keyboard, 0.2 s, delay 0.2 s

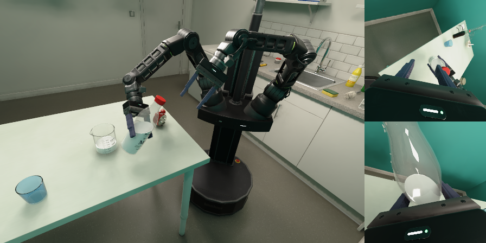R -142 494 607, 28 55 -79, -64 -50 -58, 80. L 52 321 613, -56 78 -29, -83 -49 27, 66. Camera 1516, 3 57 82, 100 -6 0

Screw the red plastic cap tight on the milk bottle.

R> a7 f5 s3 k1 e7 l4 x6 L> d11 f3 s11 i1 q3 j1
